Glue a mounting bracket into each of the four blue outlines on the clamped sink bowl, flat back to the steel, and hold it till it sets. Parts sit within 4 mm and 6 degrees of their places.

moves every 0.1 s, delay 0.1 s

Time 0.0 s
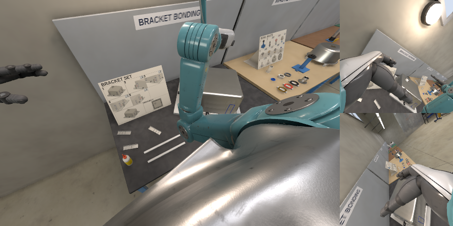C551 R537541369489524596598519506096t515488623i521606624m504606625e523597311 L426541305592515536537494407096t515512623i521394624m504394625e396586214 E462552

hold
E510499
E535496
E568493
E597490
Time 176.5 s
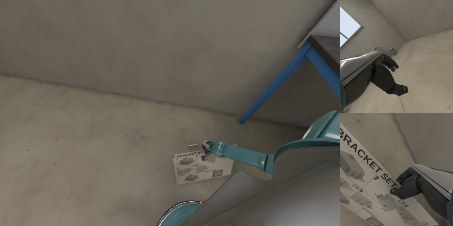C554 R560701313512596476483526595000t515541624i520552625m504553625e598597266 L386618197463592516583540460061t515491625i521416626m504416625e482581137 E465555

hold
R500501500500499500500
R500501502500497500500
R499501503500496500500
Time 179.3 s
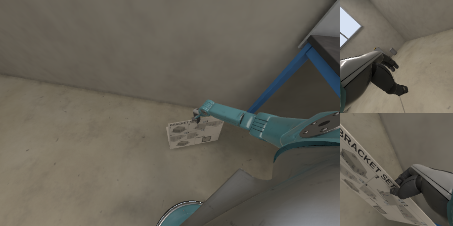C554 R550682360514596477477526594000t516540624i520552625m504552625e587592299 L386618197463592516583540460061t515491625i521416626m504416625e482581137 E465555

R502486478500497500500
R502484474499496500500
R502482471499496500500t503525488m501493497
R501481470500496500500e526484492
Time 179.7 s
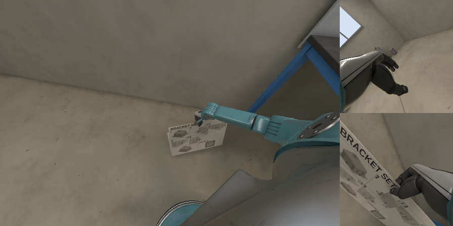C554 R550675349515596477472526592000t516540624i520552625m504552625e598588294 L386618197463592516582540460061t515491625i521416626m504416625e482581137 E465555

R501480469500495500500
R502481468499495500500
R502481468499496500500
R502481468499496500500
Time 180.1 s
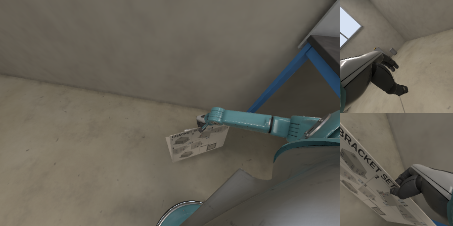C554 R551667336516596479466526590000t516540624i520552625m505552625e608581291 L386618197463592516582540460061t515491625i521416626m504416625e482581137 E465555

R502481469499496500500
R502481469499496500500
R502481470500496500500
R502483472500496500500
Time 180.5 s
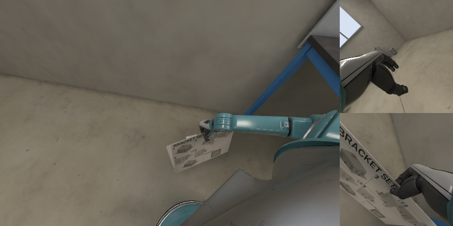C554 R552659322517596480460526588000t516540624i520552625m505552625e615573288 L386618197463592516582540460061t515491625i521416626m504416625e482581137 E465555

R502486476499496500500
R501488481499497500500
R500491487
R500494491500499499500
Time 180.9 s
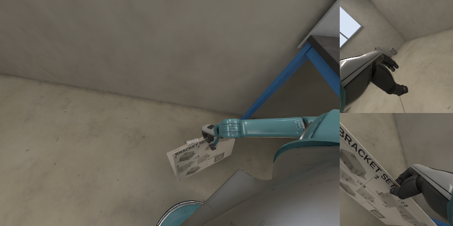C554 R552654314518596480457526586000t516540624i520552625m505552625e618568287 L386618197463592516583540460061t515491625i521416626m504416625e482581137 E465555

hold
hold
hold
R500498500 L500499500
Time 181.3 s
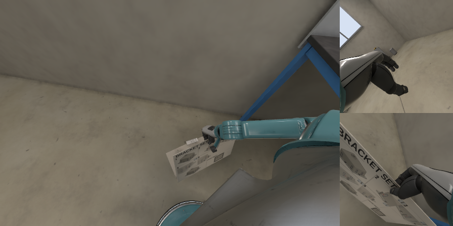C554 R553654313519596480456526586000t516540624i520552625m505552625e619568287 L386618197463592516583540460061t515491625i521416626m504416625e482581137 E465555

R500494500e501495499 L500495500e500498500
R500489500500500501500e502493494 L500490500501500500500e500495500
R500484500e502492491 L500485499e500493499
R500480500e502490491 L500481500e500491498
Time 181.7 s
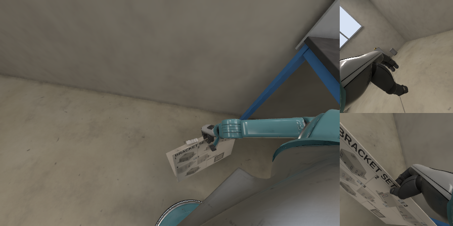C554 R551653315518596480456526586000t516540624i520552625m505552625e618569286 L385618199463591517583540461061t515491625i521416626m504416625e481583138 E465555

R499476500e502486492 L499476500e499489498
R500472500e502483492 L500473500500500501500e498487497
R500474501e502484492 L500475500e498487497
R500477500500500500500e501486493 L500478500e499488499
